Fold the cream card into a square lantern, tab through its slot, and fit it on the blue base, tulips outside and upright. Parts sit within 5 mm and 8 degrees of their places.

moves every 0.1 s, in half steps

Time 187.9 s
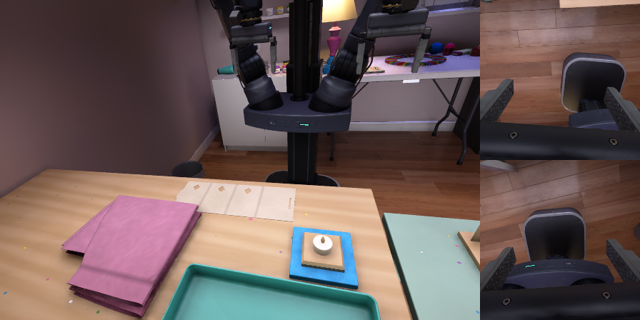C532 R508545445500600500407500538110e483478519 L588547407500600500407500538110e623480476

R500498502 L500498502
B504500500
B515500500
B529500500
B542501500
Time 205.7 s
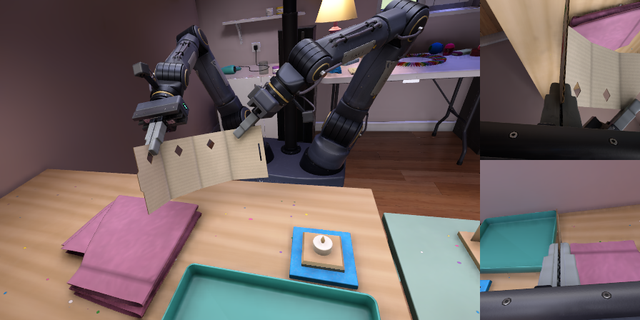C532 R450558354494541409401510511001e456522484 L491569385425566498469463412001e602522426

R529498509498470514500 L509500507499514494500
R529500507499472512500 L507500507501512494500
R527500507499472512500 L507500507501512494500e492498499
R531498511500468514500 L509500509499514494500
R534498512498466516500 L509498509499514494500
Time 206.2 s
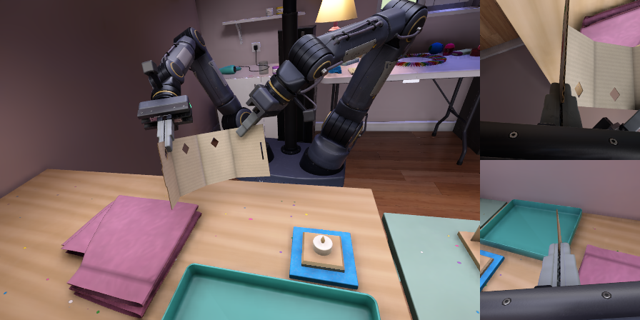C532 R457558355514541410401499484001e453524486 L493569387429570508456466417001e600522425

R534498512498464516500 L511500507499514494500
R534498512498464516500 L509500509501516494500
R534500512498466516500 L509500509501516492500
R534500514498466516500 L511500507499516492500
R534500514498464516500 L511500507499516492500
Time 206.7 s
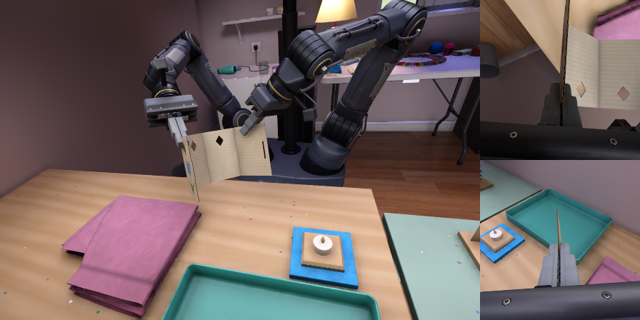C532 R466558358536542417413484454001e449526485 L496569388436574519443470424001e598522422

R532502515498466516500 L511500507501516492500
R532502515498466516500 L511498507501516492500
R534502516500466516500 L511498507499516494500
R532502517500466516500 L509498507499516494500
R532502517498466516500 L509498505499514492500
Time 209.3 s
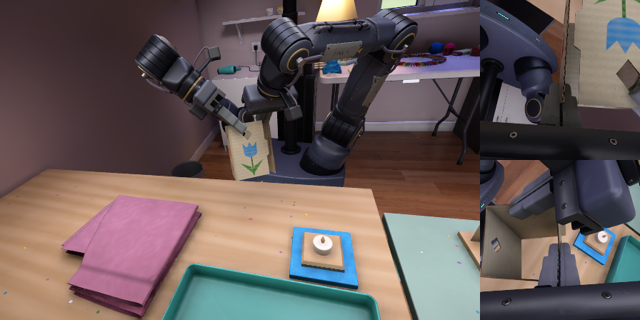C532 R496562376567573490530460413001e439538455 L506568392477585548405492470001e585526407

R504502504498498502500
R509502505
R509500505
R508500503
R510500503
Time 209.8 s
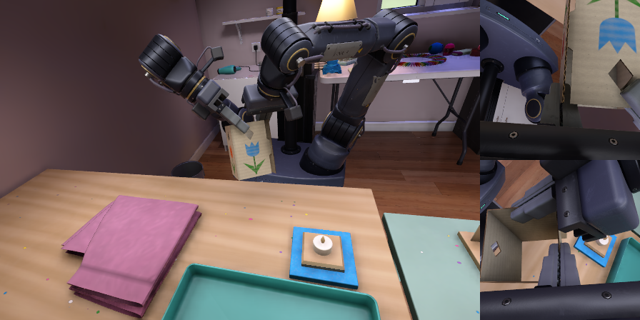C532 R498562376567573490531460414001e439537455 L506568392477585548405492470001e585526407

R511502505
R511502505
hold
R506500503
hold
R502500502
R498500500
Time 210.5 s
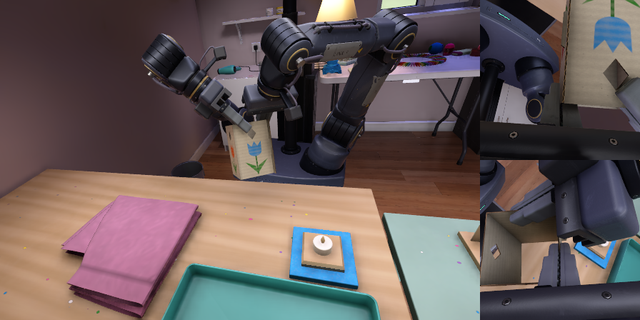C532 R499562377567574490532460414001e439537456 L506568392478585548405492470001e585526407

R496500500500500500500
hold
hold
hold
R502500502498500502514
hold
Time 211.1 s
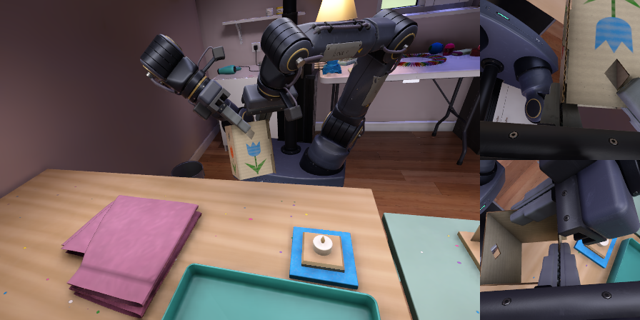C532 R499562376567574490531460414001e439537456 L506568392477585548405492470001e585526407

hold
R500500502500498500500
hold
R502498500500500500500
R494488503
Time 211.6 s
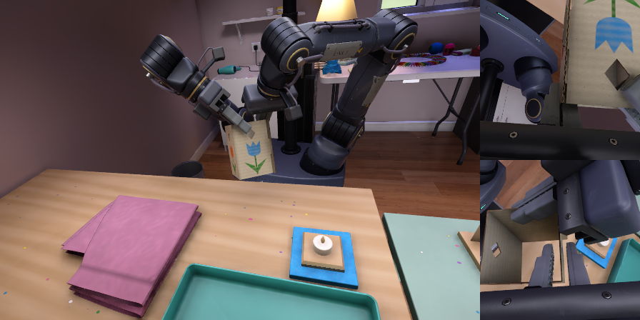C532 R499562376567574491532460414015e439537455 L506568392477585548405492470001e585526407

R476472505
R456456507
R437444511
R441454513 L509500487502492502500
R463480508 L520500466507478505500
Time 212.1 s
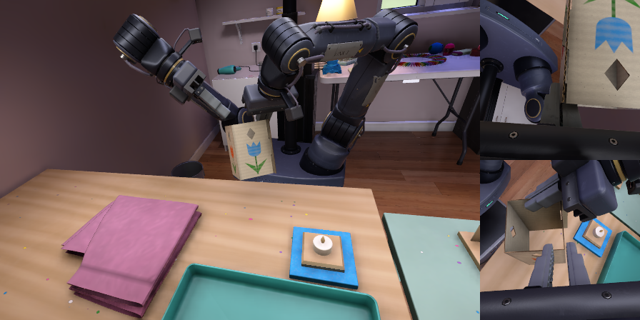C532 R486552378567574490532460414015e439537456 L507568391476585548406492468001e586526407

R484500504 L528502449511468509500
R491506505 L530502444511468509500
R491506505 L530502444513468509500
R489508505 L530502444513466509500
R492506505 L530502444511466509500
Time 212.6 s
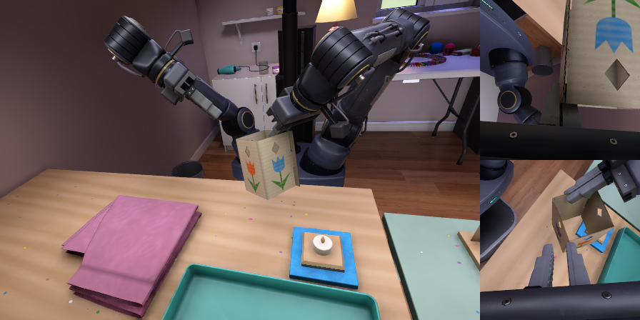C532 R482553379567574491532460414015e437538458 L514569376455576546421490440001e593527407

R496502504 L528502445511466509500
L528502445511468509500
L530500442511468509500
L532500442511466509500
L530502442511466509500
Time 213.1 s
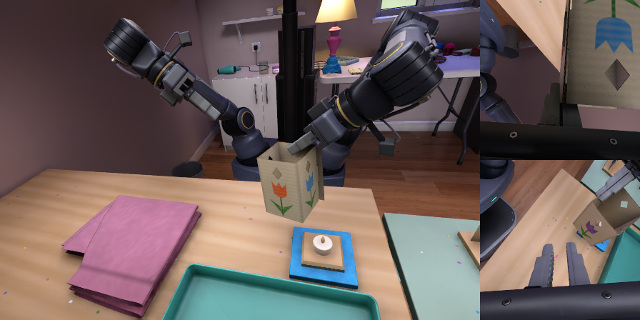C532 R482553380567574491532460414015e437538458 L522570360436567537444492417001e597528407

L530502442511466509500
R500500500 L530502442511468509500
L530502446511470507500
L523502457509476505500
L517500470505482506500
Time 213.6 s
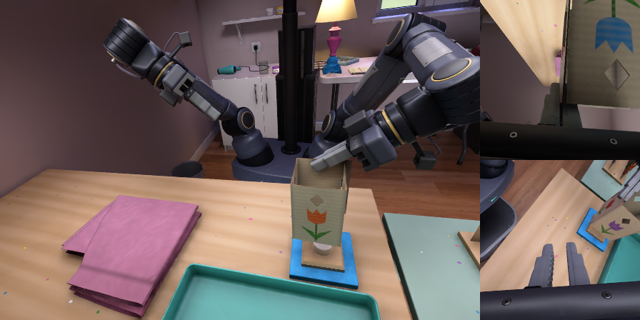C532 R482553379567574491532460414015e437538458 L529571345423559524470499405001e600529405

L512500479502488504500
L507498489502492502500
hold
L500498502
hold
hold
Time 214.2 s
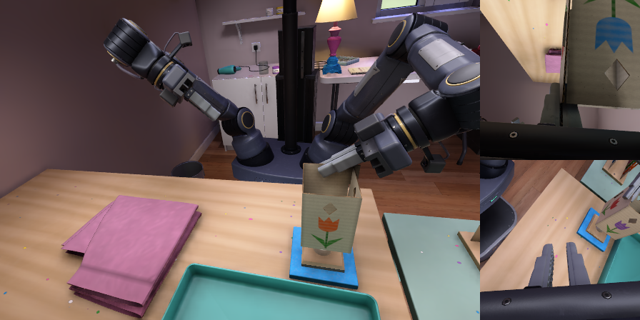C532 R482553379567574491532460414015e437538458 L531571342420557519476500403001e601530405

hold
hold
L500498504
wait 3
L498512502500502500500
L498526502
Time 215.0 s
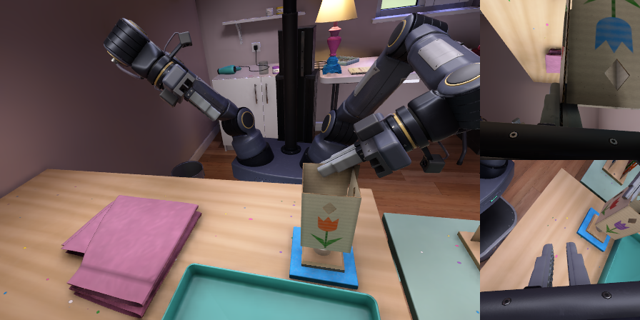C532 R482553379567574491532460414015e437538458 L531571342421557520476500403001e601530405

L500540500
L502544500
L500540502
L500532502
L500526502
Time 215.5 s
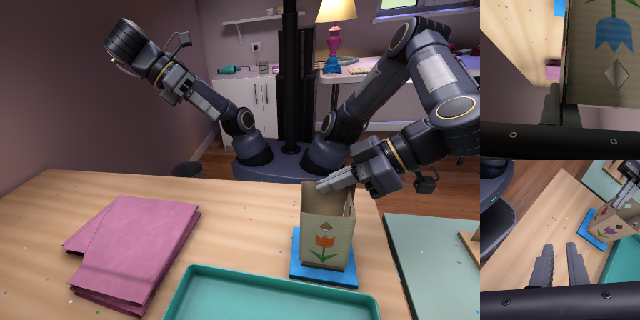C532 R482553379567574491532460414015e437538458 L531581342421557520475500403001e601531403

L502522502
L502518502
L500512502
L500508502
L500506502
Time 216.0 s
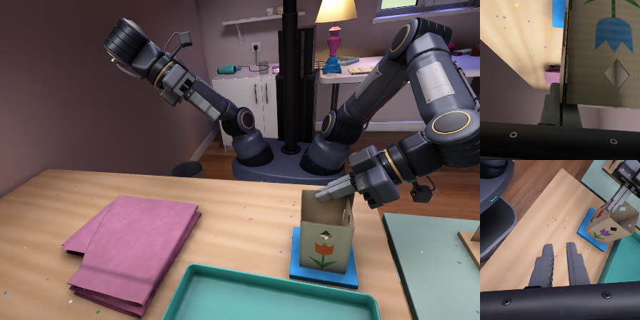C532 R482553379567574491532460414015e437538458 L531587342421557520475500403001e601532402

hold
hold
L500498502
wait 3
L500498502500500500540
L500498502500500500540
L500498502500500500540
L500498502500500500540
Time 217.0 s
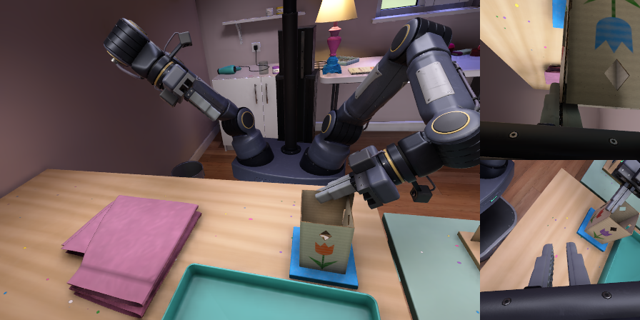C532 R482553379567574491532460414015e437538458 L531587342421557520475500403007e601532402

L500498502500500500538
hold
hold
hold
L508496499
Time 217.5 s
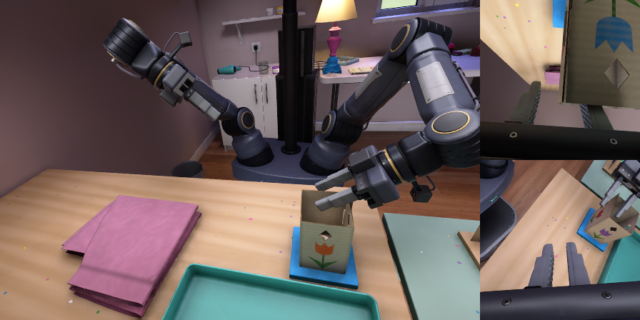C532 R482553379567574491532460414015e437538458 L531587342421557520475500403045e601532402

L526484495
L547470491
L567454486
L579444483
L580440481
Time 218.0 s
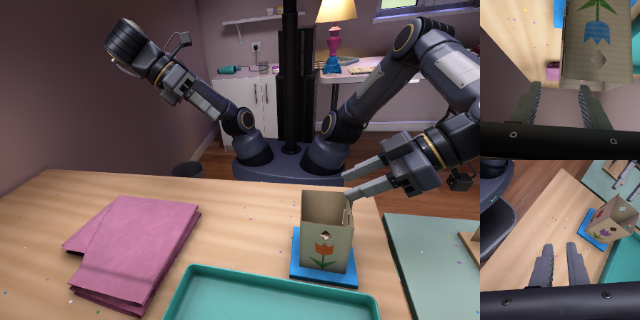C532 R482553379567574491532460414015e437538458 L544578338421558520476500403045e604532403

L575444484
L555458490
L536472494
hold
L504496500
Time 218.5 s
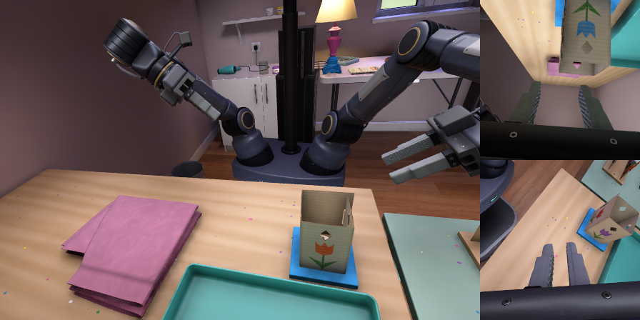C532 R482553379567574491532460414015e437538458 L558568335421558520476500403045e605533402

hold
hold
hold
hold
hold
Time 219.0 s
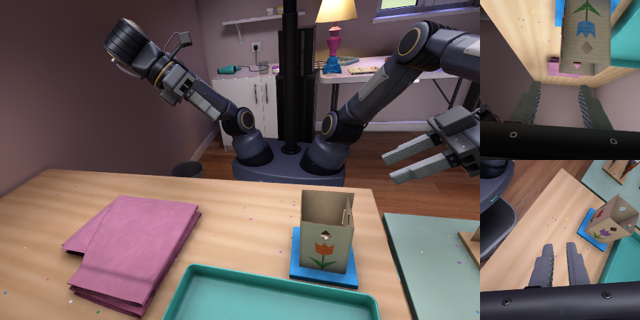C532 R482553379567574491532460414015e437538458 L558568335421557520475500403045e605533401

hold
hold
hold
hold
hold
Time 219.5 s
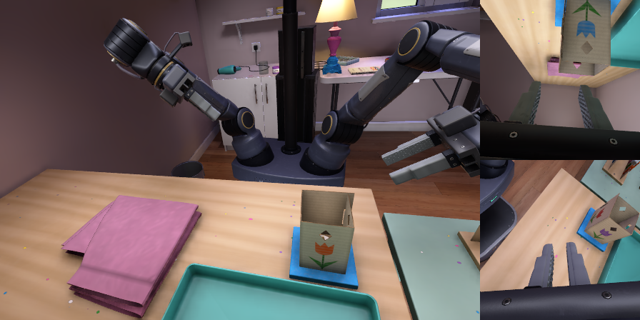C532 R482553379567574491532460414015e437538458 L558568335421557520475500403045e605533401

done
